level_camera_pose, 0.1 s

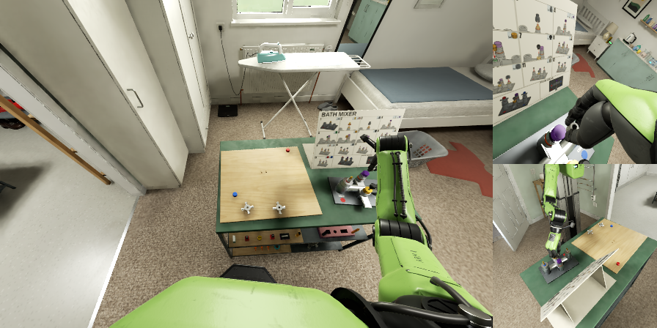R 545 574 415, 0 100 0, 91 0 41, 7, tips 15 34 125, 25 54 126, 6 57 125, -10 42 57. Base. Camera 734, 0 80 60, 100 0 0
R636643354500600500591500541007t500500500i500500500m500500500r500500500 B500500500

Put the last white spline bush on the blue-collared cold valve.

R636643354500600500591500541000t501509497i499495498m500496498 B500500456
